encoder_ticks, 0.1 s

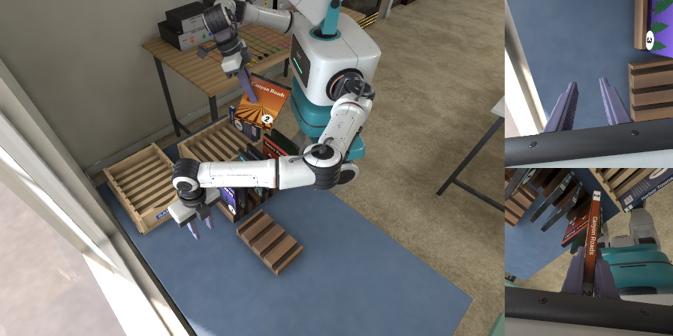R joints 109 -2 -79 73 -52 101 103, 320 102 1127, -36 12 -92, -32 -95 0, 14. L joints 99 55 -104 69 -83 86 -46, 538 440 928, 0 0 -100, -85 -52 0, 38. Torso joints 354. Base. Camera 460 867 1693, -11 -63 -77, -98 18 -1
3287,2023,1154,2878,1459,3197,3218,14,3175,2677,870,2829,1104,3029,1523,38,354,0,0,2048

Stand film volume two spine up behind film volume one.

3305,2027,1146,2884,1440,3233,3120,10,3176,2678,870,2829,1104,3030,1523,38,353,0,0,2048
